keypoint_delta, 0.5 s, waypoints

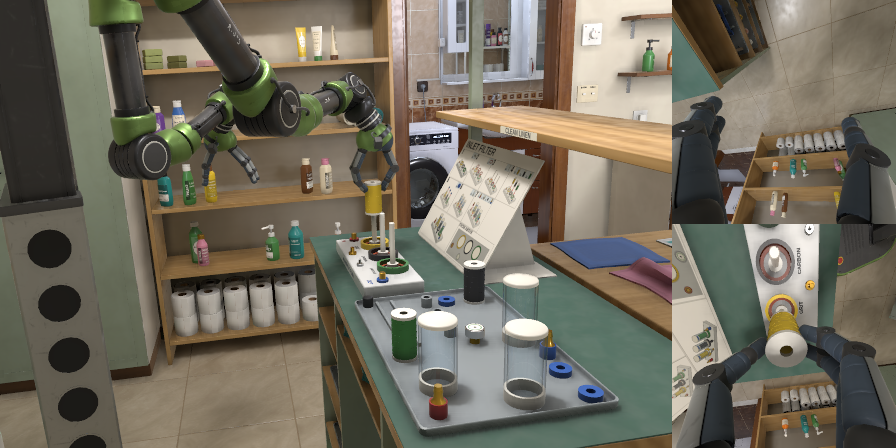R 78 295 1442, -6 100 0, -99 -6 -14, 32, tips 0 -24 145, 12 24 146, -12 25 147. L -311 294 1623, 10 98 16, -98 7 21, 126, tips 0 75 145, 12 -74 147, -12 -74 147. Base. Camera 1345, -1 26 97, 100 5 0

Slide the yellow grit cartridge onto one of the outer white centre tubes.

R499571500487500498515502502t500513496i500489497m500486495 L500500500
